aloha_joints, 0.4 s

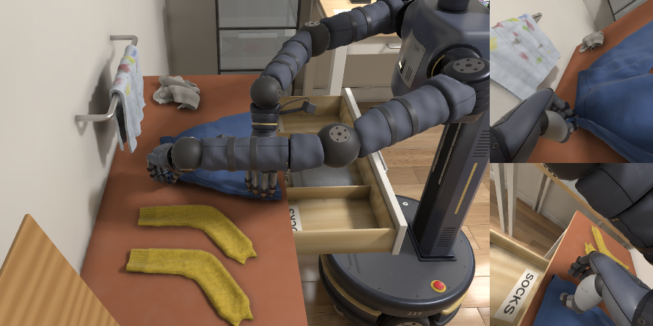R joints 84 -21 -87 45 95 -60 -23, 502 279 797, -1 -8 -100, 7 99 -8, 39, tips 15 20 124, 21 74 125, 4 75 125, -12 75 121, -28 77 109. L joints 76 25 -66 31 112 -61 -65, 746 221 775, 11 -17 -98, -54 82 -21, 0, tips 15 -38 123, 21 -50 125, 4 -47 125, -13 -47 122, -28 -49 110. Torso joints 533. Base. Camera 573 1121 1550, -1 -77 -63, -100 1 0
[1.321, 0.434, -1.156, 0.533, 1.948, -1.070, -1.143, 0.00, 0.015, -0.038, 0.123, 0.021, -0.050, 0.125, 0.004, -0.047, 0.125, -0.013, -0.047, 0.122, -0.028, -0.049, 0.110, 1.469, -0.373, -1.516, 0.786, 1.651, -1.043, -0.396, 0.41, 0.015, 0.020, 0.124, 0.021, 0.074, 0.125, 0.004, 0.075, 0.125, -0.012, 0.075, 0.121, -0.028, 0.077, 0.109, 0.533, 0.000, 0.000, 0.000]

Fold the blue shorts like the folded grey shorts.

[1.321, 0.433, -1.156, 0.531, 1.948, -1.069, -1.143, 0.00, 0.021, -0.075, 0.102, 0.017, -0.025, 0.112, 0.006, -0.036, 0.119, -0.013, -0.047, 0.122, -0.028, -0.049, 0.110, 1.461, -0.376, -1.518, 0.779, 1.648, -1.039, -0.401, 0.41, 0.015, 0.020, 0.124, 0.021, 0.074, 0.125, 0.004, 0.074, 0.125, -0.012, 0.075, 0.121, -0.028, 0.078, 0.110, 0.533, 0.000, 0.000, 0.000]
